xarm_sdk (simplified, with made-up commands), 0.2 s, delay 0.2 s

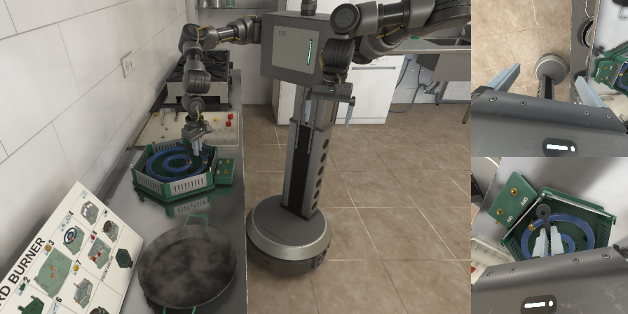R 601 -112 169, 0 0 -100, 99 14 0, 7. L 418 324 383, 0 0 -100, 38 -93 0, 110. Base. Camera 1226 683 790, -61 -57 -54, -68 73 -1
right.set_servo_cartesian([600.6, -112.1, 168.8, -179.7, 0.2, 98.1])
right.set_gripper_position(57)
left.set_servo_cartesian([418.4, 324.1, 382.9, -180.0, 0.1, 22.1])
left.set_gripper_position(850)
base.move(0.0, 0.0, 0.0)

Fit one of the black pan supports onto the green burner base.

right.set_servo_cartesian([601.6, -110.6, 154.9, -179.7, 0.2, 98.1])
right.set_gripper_position(3)
left.set_servo_cartesian([417.9, 323.6, 383.2, -180.0, 0.1, 22.1])
